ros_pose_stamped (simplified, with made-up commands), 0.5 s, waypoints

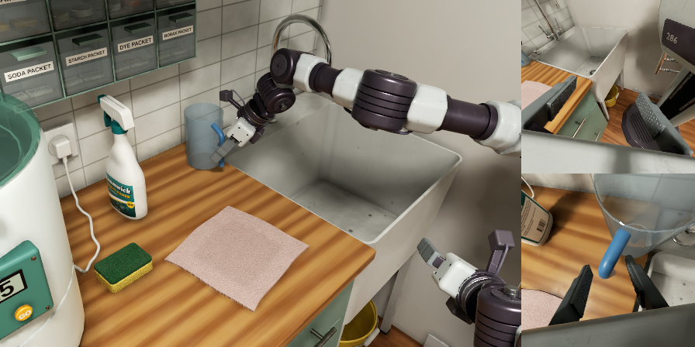R 722 -418 407, 55 -15 -82, -28 -96 -1, 55. L 330 46 502, -21 -86 -46, -85 39 -35, 104. Camera 715 572 1048, -8 -81 -58, -100 6 7
right_pose: {position: {x: 0.7216, y: -0.4180, z: 0.4071}, orientation: {x: 0.944, y: -0.134, z: 0.298, w: 0.037}}
right_gripper: {position: 0.0549}
left_pose: {position: {x: 0.3301, y: 0.0456, z: 0.5020}, orientation: {x: 0.382, y: -0.764, z: 0.399, w: 0.335}}
left_gripper: {position: 0.1040}

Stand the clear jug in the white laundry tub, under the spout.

right_pose: {position: {x: 0.7236, y: -0.4184, z: 0.4043}, orientation: {x: 0.944, y: -0.134, z: 0.300, w: 0.038}}
left_pose: {position: {x: 0.3297, y: 0.0459, z: 0.5021}, orientation: {x: 0.381, y: -0.764, z: 0.399, w: 0.335}}
